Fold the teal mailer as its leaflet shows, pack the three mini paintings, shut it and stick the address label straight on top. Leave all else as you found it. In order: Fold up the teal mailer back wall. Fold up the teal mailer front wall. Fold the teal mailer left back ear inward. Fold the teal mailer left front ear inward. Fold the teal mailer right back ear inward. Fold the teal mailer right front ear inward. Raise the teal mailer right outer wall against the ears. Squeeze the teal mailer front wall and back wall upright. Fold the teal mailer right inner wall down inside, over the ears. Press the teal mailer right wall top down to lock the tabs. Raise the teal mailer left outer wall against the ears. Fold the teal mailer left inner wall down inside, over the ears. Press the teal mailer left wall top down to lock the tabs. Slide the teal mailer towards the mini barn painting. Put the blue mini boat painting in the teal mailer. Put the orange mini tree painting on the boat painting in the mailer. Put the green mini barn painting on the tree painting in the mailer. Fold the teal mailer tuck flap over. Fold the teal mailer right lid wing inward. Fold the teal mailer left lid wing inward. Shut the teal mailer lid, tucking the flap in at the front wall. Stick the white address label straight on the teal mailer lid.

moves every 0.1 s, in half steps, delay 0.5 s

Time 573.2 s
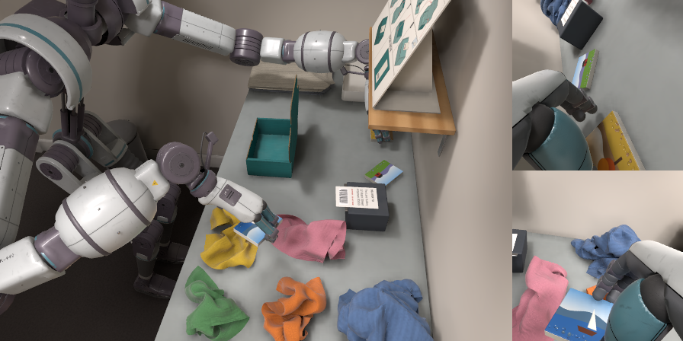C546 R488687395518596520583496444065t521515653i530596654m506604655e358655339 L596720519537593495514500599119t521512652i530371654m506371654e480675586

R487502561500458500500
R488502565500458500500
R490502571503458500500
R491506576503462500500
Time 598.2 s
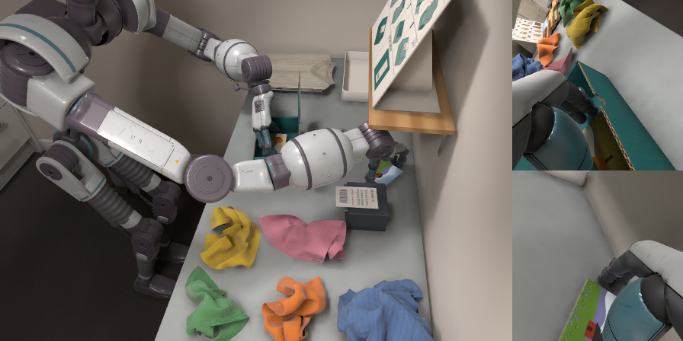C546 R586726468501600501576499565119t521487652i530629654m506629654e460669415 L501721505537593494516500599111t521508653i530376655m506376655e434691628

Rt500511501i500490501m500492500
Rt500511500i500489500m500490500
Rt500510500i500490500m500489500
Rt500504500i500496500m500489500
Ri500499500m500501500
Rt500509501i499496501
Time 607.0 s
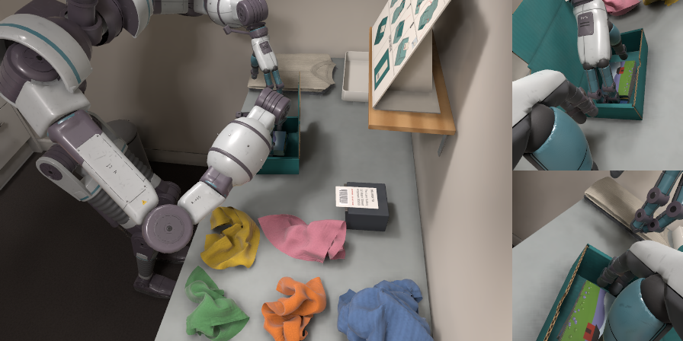C546 R500717506500600500515500599109t521494653i530623654m506623654e433689393 L495693551493599512449486585110t521507654i530377655m506377654e423657658

R492462469509536491500t500511500i500489500m500489500e462502461 L498500487499510498500t500491500i500511500m499511500
R491464467507538490500t500510500i500489500m500489500 L498502487497510500500t500491500i500511500m499511500
R492464469507538490500t500509500i500489500m500489500 L499502488497508500500t500492500i500511500m500511500
R497466475507538490500t500509500i500495500m500495500 L500502490497508500500t500491500i500511500m500511500
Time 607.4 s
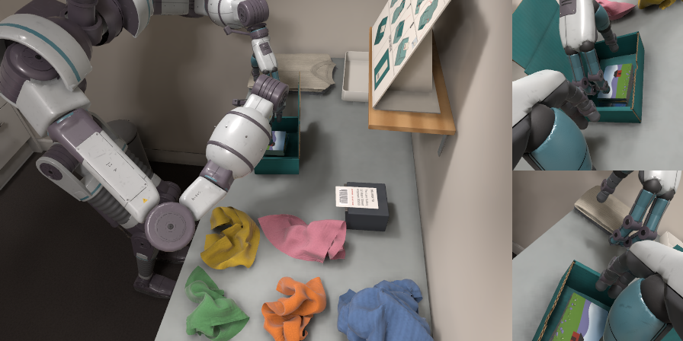C546 R500704505501600501520499598091t522502653i530613654m506614654e436685391 L495694549494599511453488587086t522496654i530389655m506390654e423658657

R502464482507538490500t500508500i500495500m500495500 L500502490499508498500t500491500i500506500m500505500
R506464488506536491500t500502500i500496500m500496500 L499504486497510500500t500490500i500506500m500505500
R509462491506536491500t500503500 L500506483497512500500t500498499i500504499
R511462495506538491500t500506499i500496500 L504510478496516498500t501490498i500510498m500507499
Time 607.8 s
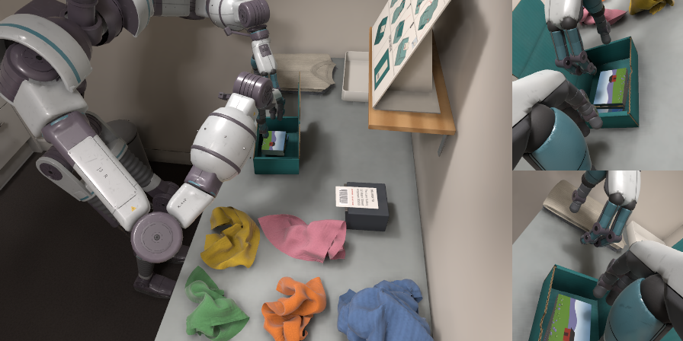C546 R499695499508600505542492590064t522515653i530599654m506600654e429685384 L495694547495599510459489591061t521484654i530403655m506403655e424660656

R511462495507538490500t500501500i500499500 L504512475496518498500t500498500i500501500m500501500
R512462496507538490500t499500500i500501500 L503516470496518501500t500497500i500501500m500501500
R512462496506538491500t500498500 L504514468496520501500t500490498i500504499m500502499
R512462496506538491500i500501500 L505516467494520499500t499500500i500498500m500499500
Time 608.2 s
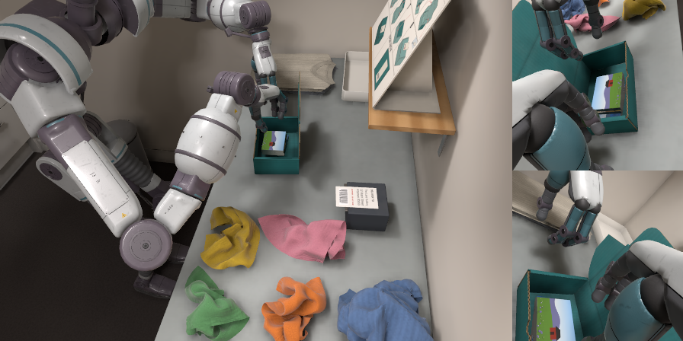C546 R499688495516598507563484576047t522524654i530592654m506592654e424688382 L494695545497600508464491593040t521474654i530413655m506413655e425662654

R512460496505538489500 L507516468494520499500i500496501
R512458496505538489500 L505516469494520499500
R512454496506536491500 L505514469494520499500
R514454495506536491500 L505516472494518499500
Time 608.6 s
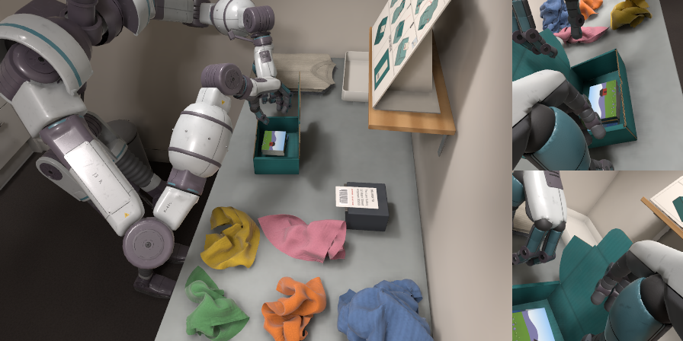C546 R502680493524597507579476556043t521526653i530589654m506590654e424691386 L495697539498600506475494597031t522469653i530418654m506417654e428666650

R515454497506538491500 L504520478497514500500t500498500i500502500m500501500
R513454498505538489500 L503522483497508500500t500495500i500506500m500505500
R512458499503534490500 L501524492
R509468499503526493500 L499530498t500496500i500506500m500505500
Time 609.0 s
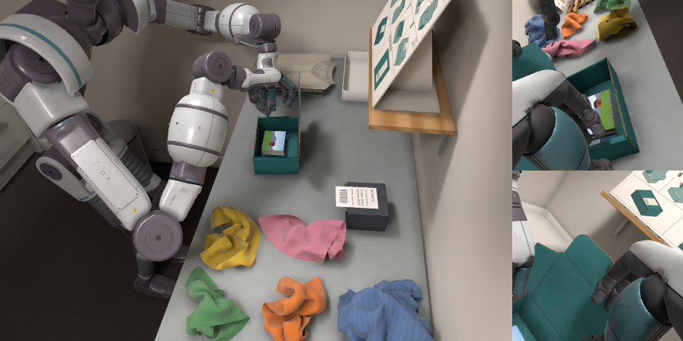C546 R505672492531595505589469532044t521526653i530590655m506590654e427694394 L496700533499600503489497599031t521468653i530416655m506416654e432672645

R507478500502518496500e525488521 L500532500500502500500t500496500i500506500m500505500
L500534500i500506500m500505500
L500534500500500500500t500496500i500506500m500505500
R502502499 L500530500t500496500i500506499m500505500
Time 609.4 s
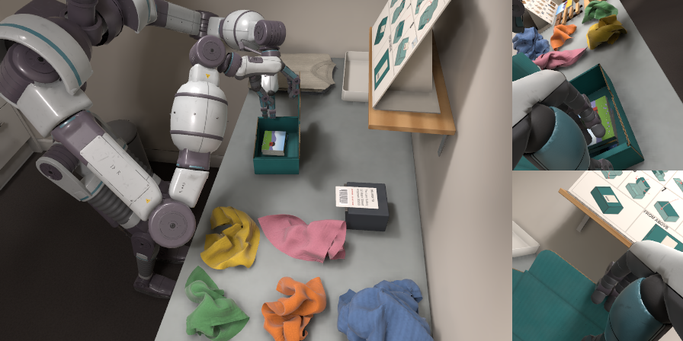C546 R508663491538593501592462507044t522526653i530590655m506590654e434695404 L497704528500600500499500600028t521467653i530418655m506417654e435677640

L500518500t500496500i500506499m500505500
L500508500t500496500i500501500m501500500
Lt501500500m500501500
Lt501490497i500506497m500503498
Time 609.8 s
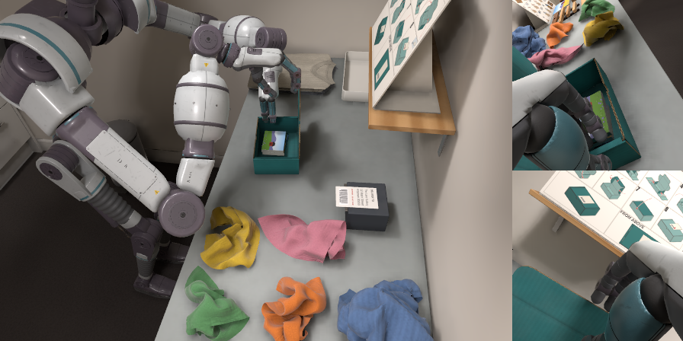C546 R509657491541591498591459493044t522526653i530590655m506590654e439693409 L497710528500600500500500600016t521461653i530426655m506424654e433679639

Lt502481493i499514495m500508497
Lt503474490i499518493m501510496
hold
Lt503474490i500517493
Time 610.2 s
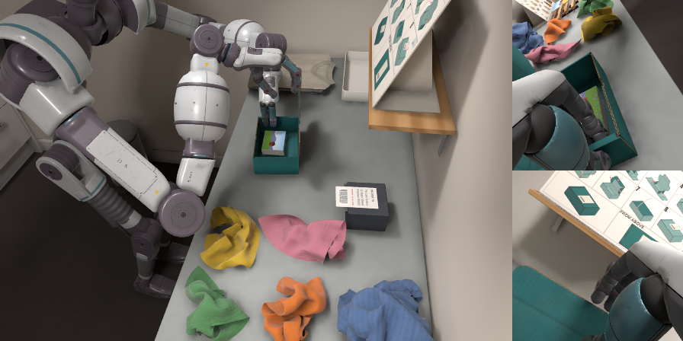C546 R510657490541591497591459493044t522526653i530590655m506590654e439693409 L497714528500600500500500600008t521458653i530431655m506428655e432680639

L500502500m500509496
L500508500
L500514500
L500516500
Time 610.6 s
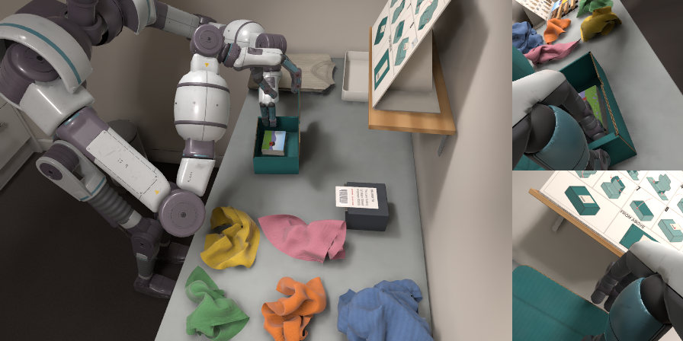C546 R510658490541591497591459493044t522526653i530590655m506590654e439693409 L497714528500600500500500600004t521456653i529432654m506430654e432680639

hold
hold
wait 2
R517500500
R536500499
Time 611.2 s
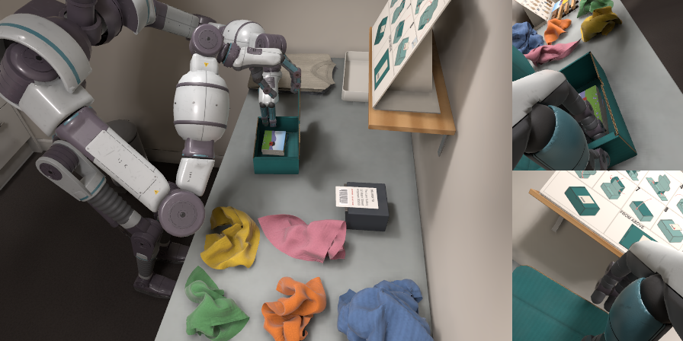C546 R509657490541591497591459494044t522526653i530590655m506590654e439693409 L497714528500600499500501600004t521455652i530432654m506430654e432680639

R554508496499502498500
R559520497
R549542497500502497500
R535560497502500496500e470520482
R522572496500500493500e457526474
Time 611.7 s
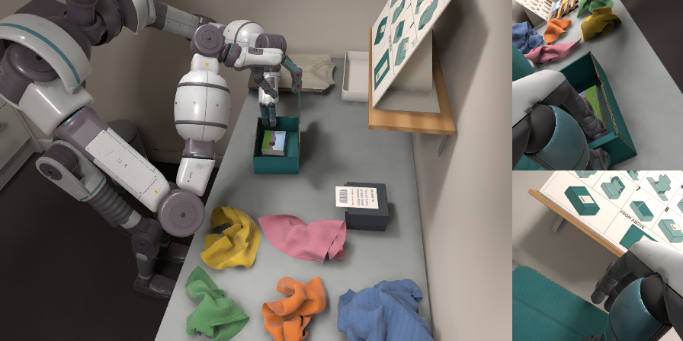C546 R511657490541591497591459493044t522526653i530590655m506590654e439693409 L497714527500600500500500600004t521455652i530432654m506430654e432680639

R518570497499500488500e452526475
R519556499498500484500 L501512502
R522540499499498478500
R526522499498498477500 L501514502
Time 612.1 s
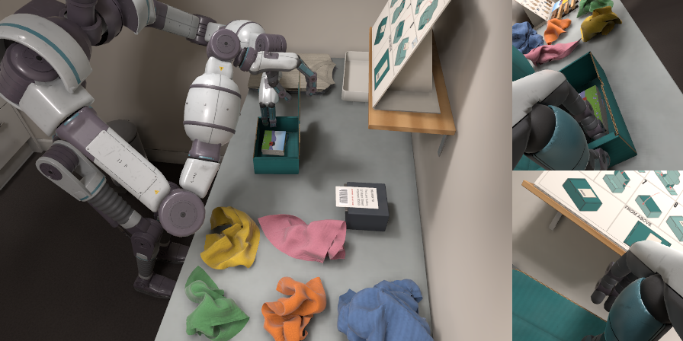C546 R521663490541591496591458492044t522526653i530590655m506590654e439693409 L497714527500600500500500600004t521455652i530432654m506430654e432680639

R528516497499500474500
R528512497500500476500
R526514499498500477500
R526516499498500480500t500501500e482508488
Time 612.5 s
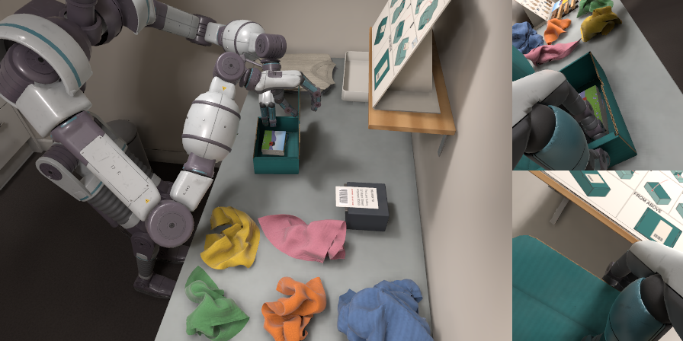C546 R525675489549587496587451493044t522525653i530590655m506590654e431698404 L497714528500600500500500600004t521455652i530432654m506430654e432680639

R525520497498500480500e480508490
R525522497499500481500e479510491 L500516500
R522524496499500481500t500505500i500496500m500499500e476512495
R520524498499500481500t500506500i500495500m500498500e478514496
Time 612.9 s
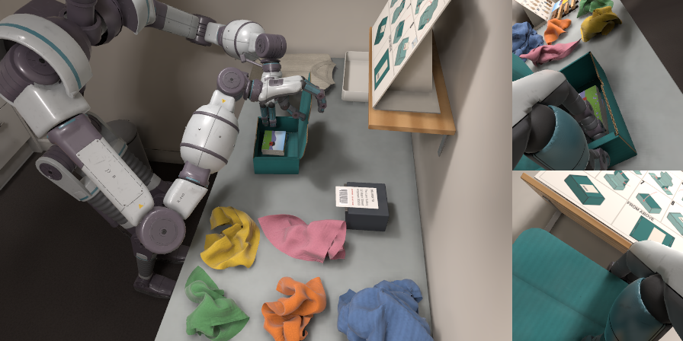C546 R530677489563578495578437494045t521525653i530591655m506590654e425701402 L497714528500600500500500600004t521455652i530432654m506430654e432680639

R518524497499500481500t501506499i500494499e478514496
R516520498499500481500t501507499i500493499m500497500
R513516498498500484500t500504500
R510512500498500487500t500502500i500498500 L501514502
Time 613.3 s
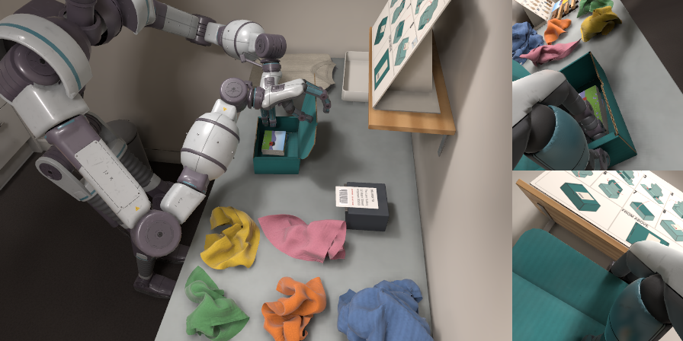C546 R534679489572570494569428494044t521526653i530592655m506590654e422702400 L497714528500600500500500600004t521455652i530432654m506430654e432680639

R509508499t500499500
R506500498500500500500i500501500m500501500
R502488499501500509500t500498500
R494470499502500520500t500498500i500501500
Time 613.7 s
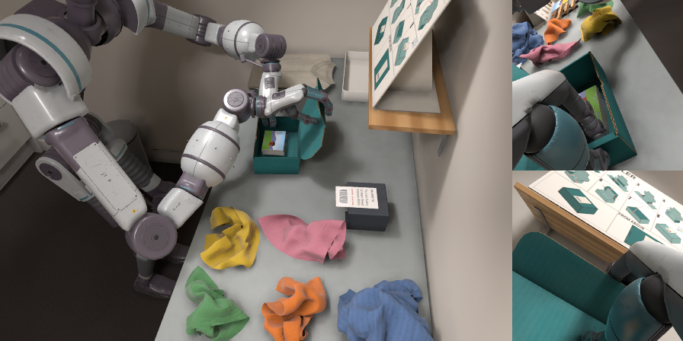C546 R537682489579562494561421495036t522531652i530587654m506587654e418704400 L497714527500600500500500600004t521455652i530432654m506430654e432680639

R486454501502502530500t500499500e546474506
R471434504502500533500e556466509
R457422506503500532500t500499500i500501500m500503500e561466516
R449416507502500530500t500497501i500502501e563466526
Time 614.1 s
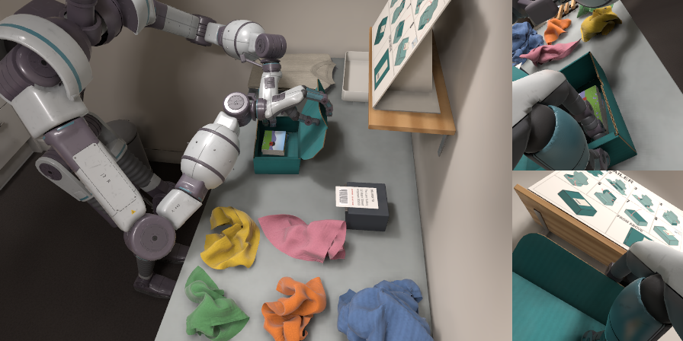C546 R537682489580560494560420495037t522530652i530588654m506587654e417705400 L497714528500600500500500600004t521455652i530432654m506430654e432680639

R445418510501502529500e565468539
R440444519500506524500e553480550
R431480527501512519500e535500559
R424520535501516514500e510520559 L500516503
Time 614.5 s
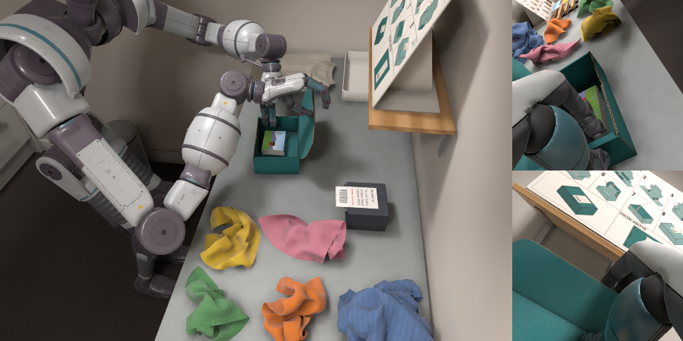C546 R532672489567574495574433494039t522528653i530588654m506587654e425701401 L497714528500600500500500600004t521455652i530432654m506430654e432680639

R424538538500518510500e495528555
R439540532500516507500e490526544
R459530522501510504500e493518532 L500514500
R480518510501506504500e497510517
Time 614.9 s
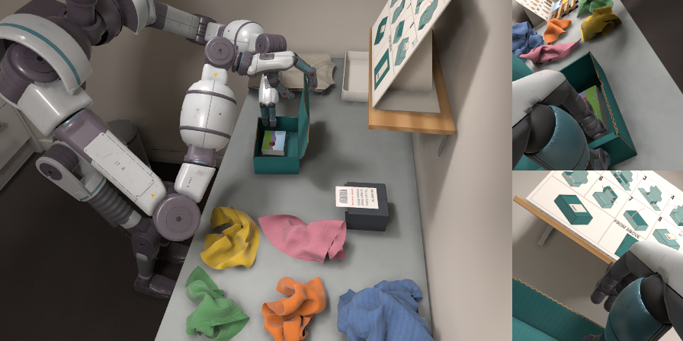C546 R520659491553585495584447491045t521525653i530590655m506590654e436695407 L497714527500600500500500600004t521455652i530432654m506430654e432680639

R494508505 L500516500
hold
hold
L500514503
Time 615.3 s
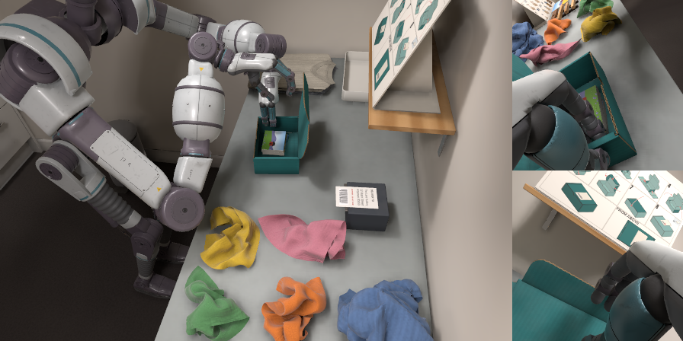C546 R506665497547588491586452482045t521525653i530590655m506590654e436700417 L497714528500600499500501600004t521455652i530432654m506430654e432680639

hold
hold
R504502499
hold
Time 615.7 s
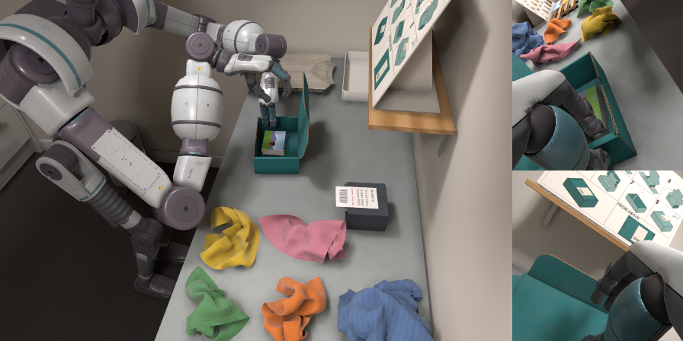C546 R504666498546588490586453481045t521525653i530590655m506590654e435701420 L497714527500600500500500600004t521455652i530432654m506430654e432680639

hold
hold
Rt505503500i500505500m500501501
Rt536520497i501528499m499517504
Rt560545482i503554490m499548502
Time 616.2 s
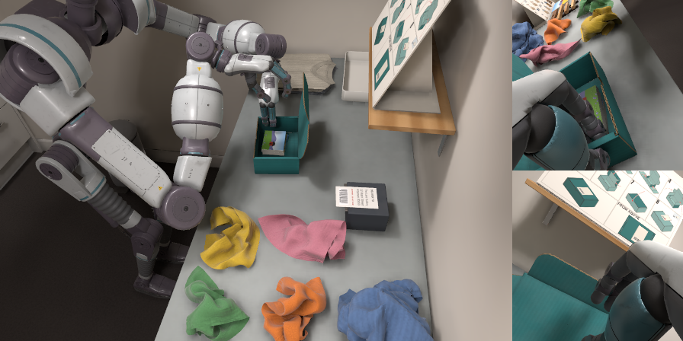C546 R504666498546588490586453481045t521525653i530590655m506590654e435701420 L497714528500600499500501600004t521455652i530432654m506430654e432680639

Rt559567461i506573470m500571490
Rt526577447i506555469m501573473
Rt492563452i504528479m501545476
Rt480536474i502510490
Rt486513492i501506494m500510491
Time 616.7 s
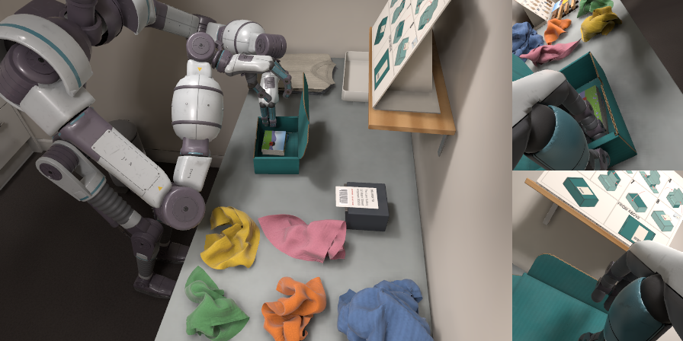C546 R504667498546588490586453480047t532530654i530599655m506594656e435701419 L497714528500600499500501600004t521455652i530432654m506430654e432680639

Rt494504498m500508493
R504506502t497501500m500507493
R507516503498500501500
R512530506496500501500t500501499
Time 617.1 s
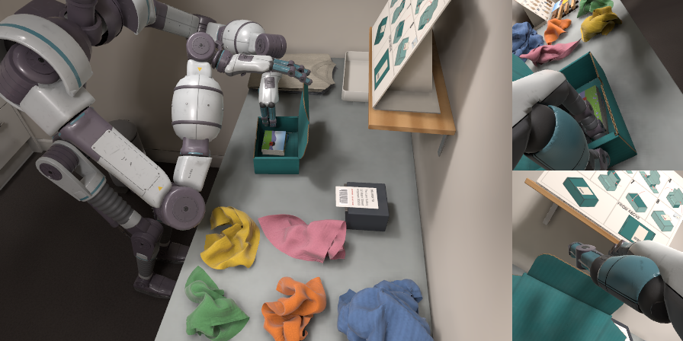C546 R504666498546588490586453480041t588613601i537671626m506678637e435701420 L497714528500600499500501600004t521455652i530432654m506430654e432680639

R516546508496498501500
R513560511496498498500e473514483
R506568508496500491500t499500500e462518471
R499570506495500479500t499500500e450520462
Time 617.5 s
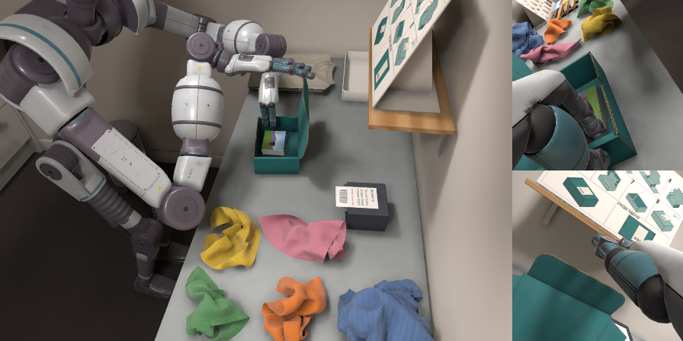C546 R505667498546588490586453480035t573628592i538677620m506689627e435701419 L497714528500600499500501600004t521455652i530432654m506430654e432680639

R495568504497500468500e440524454
R496568501498500462500e438522451
R502570499498500462500i500500499e443518455
R509574499497498465500e449512463
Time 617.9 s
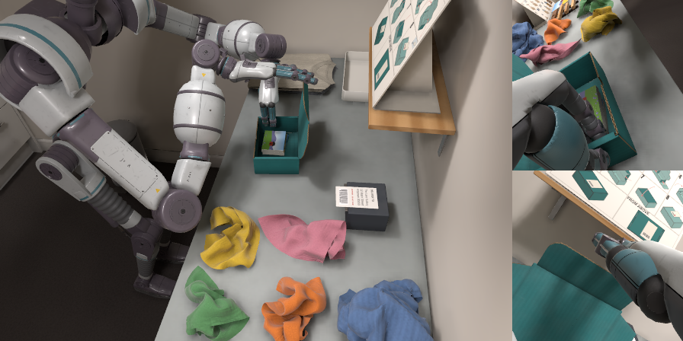C546 R507675499546588488586453482035t573628591i538677620m506690625e432703418 L497714528500600499500501600004t521455652i530432654m506430654e432680639

R516578498497498472500i499497504e459510473
R522580496499500478500i500497504m500498503e470508482 L500516500
R528580497498500484500m500497503e480506492
R526574496499500491500i500495506m501497503e485506496
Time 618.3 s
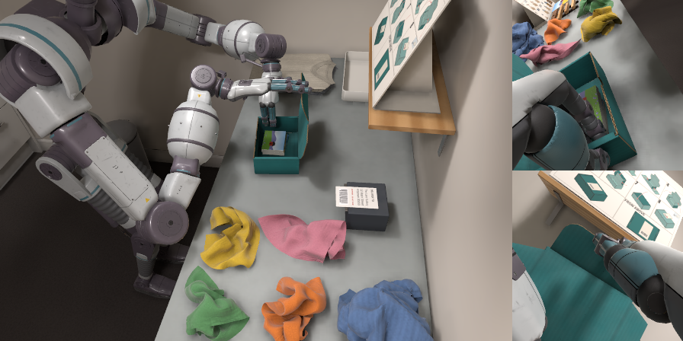C546 R507687500562577485575436483037t572628591i538680617m506690625e421707410 L497714528500600499500501600004t521455652i530432654m506430654e432680639

R522568496500500497500i499495506e490506500
R516552498i499495506m501499502
R512532499m500499502
R500506500501500504500i499496505m500499502
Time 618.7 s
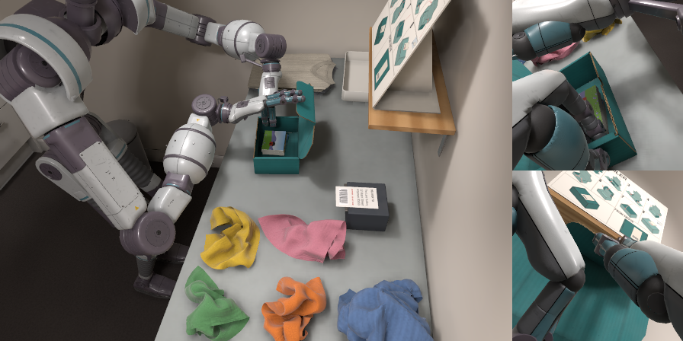C546 R509700500578561485559421485038t572628591i538680615m506691624e413709404 L497714527500600499500501600004t521455652i530432654m506430654e432680639

R483484500500500507500m500499501
R462458502502500513500m500500499e496498495 L500514503
R445434505502500520500m500500499e497500500
R432420502501500526500m500501499e502502506
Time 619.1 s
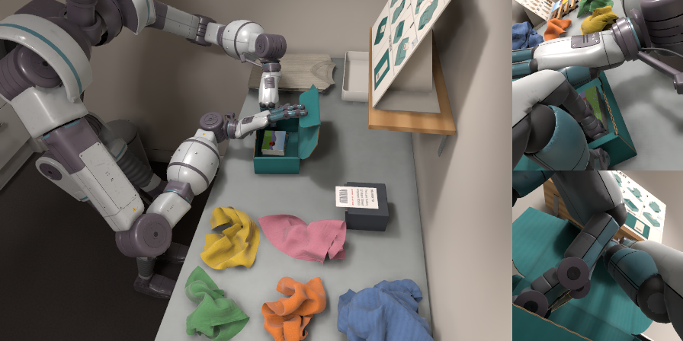C546 R513712500581557484555418485035t572628591i538678619m507689626e411711404 L497714527500600500500500600004t521455652i530432654m506430654e432680639

R424418498502500530500m500501499e502506513
R423422489503500532500i500498501e506506518
R424428483502502533500i500501498e504508526
R434442481501502529500i500503496e486522542
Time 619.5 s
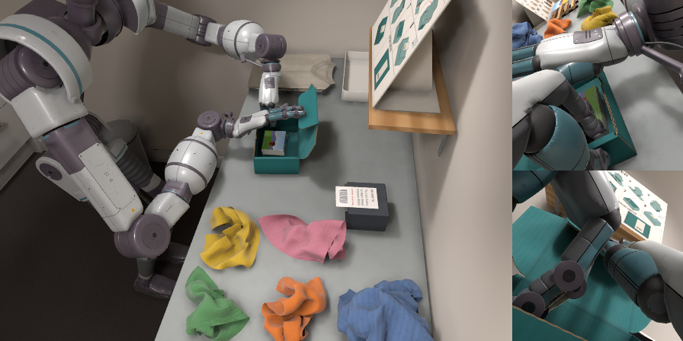C546 R509710500579560485558420485034t572628591i538676621m507688627e410711404 L497714528500600500500500600004t521455652i530432654m506430654e432680639

R452456485501502522500e469534552
R473478490501500514500i500502498e468532545 L500516500
R489490495
hold
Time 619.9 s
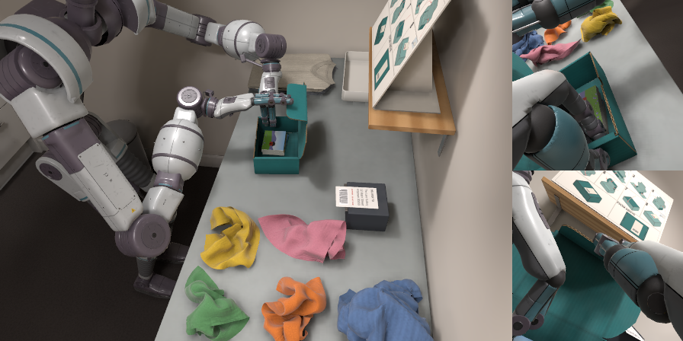C546 R494694499566574486572432484033t572628591i537674624m507689626e410711405 L497714528500600499500501600004t521455652i530432654m506430654e432680639

hold
hold
hold
Rt512491505i499494507m500497503
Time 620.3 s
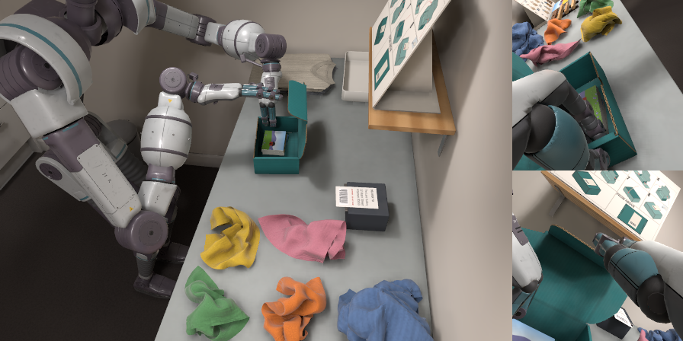C546 R483686496554583487582445484035t572628591i537677620m507690626e405716413 L497714528500600499500501600004t521455652i530432654m506430654e432680639

Rt527461525i497484517m499484515
Rt518425547i494466528m499467522
Rt477397555i494466524m499457521
Rt430395539m500459514
Rt436434518i498483508m500474507
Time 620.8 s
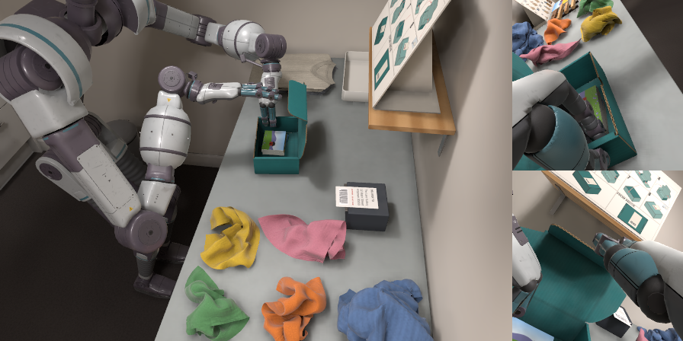C546 R483685496553584487582445484035t572628591i537677620m507690626e405717414 L497714527500600500500500600004t521455652i530432654m506430654e432680639

Rt457468501m500487503
Rt484485496
Rt491497499i500494502m500496500
R505502496497496502500t496503499i500492501m500494500
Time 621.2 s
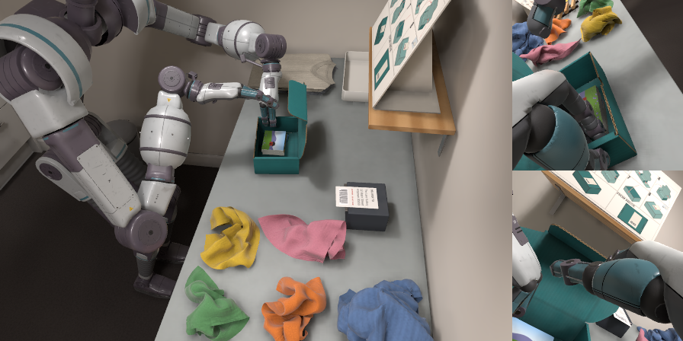C546 R483685496553584487582445484072t593559637i532647646m506657648e405717414 L497714527500600500500500600004t521455652i530432654m506430654e432680639

R507502490494492505500t498509500i500489501m500491500
R512506482489482508500t499511500i500490500m500490500
R515510477485474513500i500490500m500489500
R521512475482470516500i500490500m500489500
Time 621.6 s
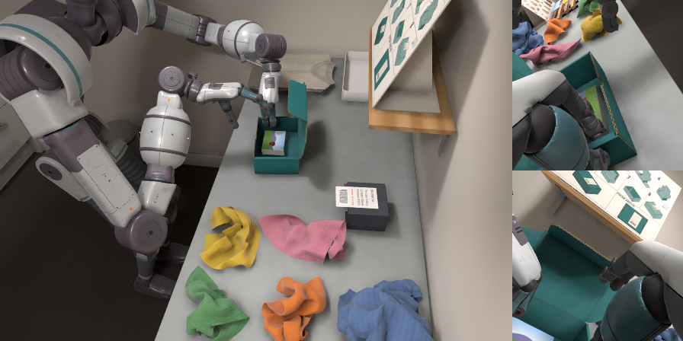C546 R483685496553584487582445484119t526492654i530630653m506631654e405717414 L497714527500600500500500600004t521455652i530432654m506430654e432680639

R525514472479468515500t500493499i500489500m500489500e518454426
R523514471479466515500t500487498i500489500m500489500e518446418
R521512468480466517500t500489499i500496500m500489500
R515508467480466517500i500496500m500495500
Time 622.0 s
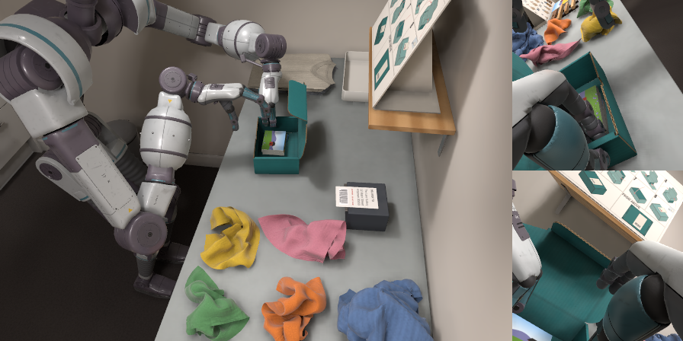C546 R484686494552584486584447491103t522497653i530618655m506622654e406715410 L497714527500600499500501600004t521455652i530432654m506430654e432680639

R511506465480466517500i500496500m500495500
R505504462480466517500t500506502m500499500
R502502462480468517500t500501500i500499500m500499500
R504502465481468514500t500503500i500499500m500499500e507436434
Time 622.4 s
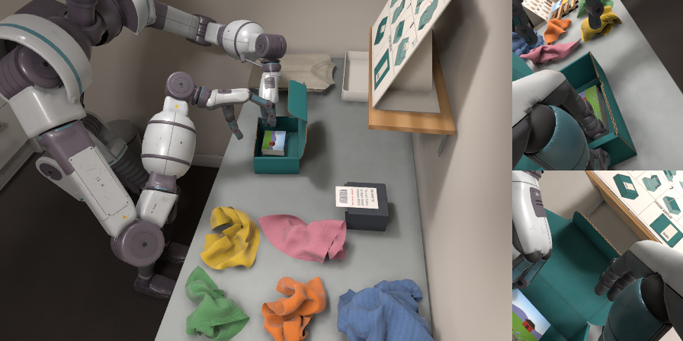C546 R487689489546587484588456517091t521495654i530605655m506608654e409707395 L497714527500600499500501600004t521455652i530432654m506430654e432680639

R507506468482466513500t500504499
R510506473486464508500t500508500
R514506478490464503500t500510500m500499500
R514504482493462497500t500511500
